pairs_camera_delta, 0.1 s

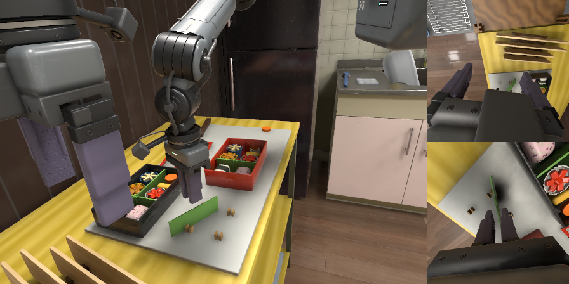R -46 112 584, 9 91 42, -61 -28 74, 16. L -120 40 247, 8 91 41, -78 -20 59, 94. Base. Camera 1279, -8 -91 -41

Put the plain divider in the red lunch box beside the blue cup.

R: position x=+3 y=+16 z=+6 rotation rx=+0.0 ry=-0.5 rz=-0.2 grip=+4 | L: position x=+0 y=+0 z=+0
